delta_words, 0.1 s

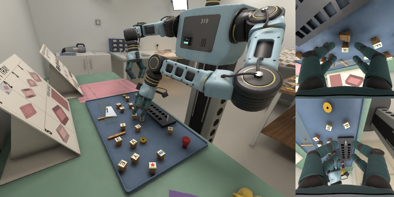R -49 222 732, 18 94 -29, 85 0 52, 30, tips 19 -23 131, 19 23 131, -19 23 131, -19 -23 131. L -24 314 521, -34 94 -1, 3 0 -100, 42, tips 19 29 131, 19 -29 131, -19 -28 131, -19 29 131. Base. Camera 374, 2 44 90, 100 -6 0

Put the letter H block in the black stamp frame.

R right 0 open 1t500500500i500501501m500500500r500500500 L right 1 down 8 cw 1 open 1t500500500i500500500m500500500r500500500 B500500500
